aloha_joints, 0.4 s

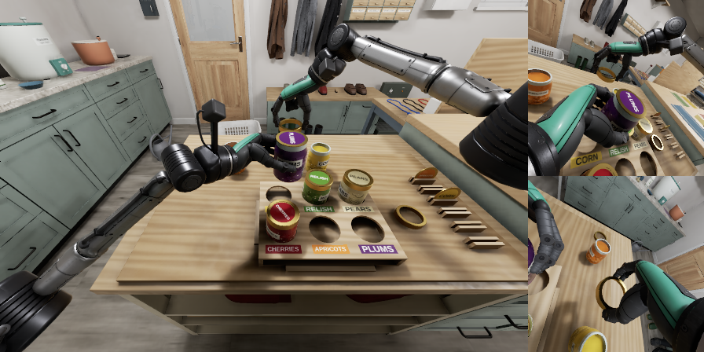R joints 112 21 -91 47 117 -70 -43, 684 -81 196, 3 -4 -100, 40 92 -2, 66, tips 15 7 124, 24 87 125, 6 87 125, -10 41 57, -22 42 52. L joints 48 35 -40 124 44 -47 88, 507 -55 199, 1 -93 -37, -100 -1 -1, 65, tips 15 -9 124, 20 -89 125, 4 -90 125, -13 -89 122, -28 -85 109. Torso joints 183. Base. Head 0 30. Camera 180 0 434, 75 0 -67, 0 -100 0
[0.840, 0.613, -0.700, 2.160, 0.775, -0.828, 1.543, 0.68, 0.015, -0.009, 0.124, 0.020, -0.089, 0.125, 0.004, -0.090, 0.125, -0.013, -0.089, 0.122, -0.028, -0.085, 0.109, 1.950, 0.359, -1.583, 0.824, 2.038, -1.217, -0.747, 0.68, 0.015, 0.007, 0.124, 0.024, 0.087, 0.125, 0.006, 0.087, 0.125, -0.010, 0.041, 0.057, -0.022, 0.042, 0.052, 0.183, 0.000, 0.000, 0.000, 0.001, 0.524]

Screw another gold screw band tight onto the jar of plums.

[0.837, 0.618, -0.699, 2.163, 0.775, -0.822, 1.538, 0.53, 0.018, -0.041, 0.118, 0.020, -0.071, 0.124, 0.004, -0.080, 0.124, -0.013, -0.086, 0.122, -0.027, -0.085, 0.109, 2.044, 0.240, -1.471, 0.634, 2.151, -1.652, -1.196, 0.53, 0.016, 0.023, 0.123, 0.023, 0.080, 0.125, 0.006, 0.079, 0.125, -0.011, 0.042, 0.056, -0.022, 0.042, 0.052, 0.183, 0.000, 0.000, 0.000, 0.002, 0.524]
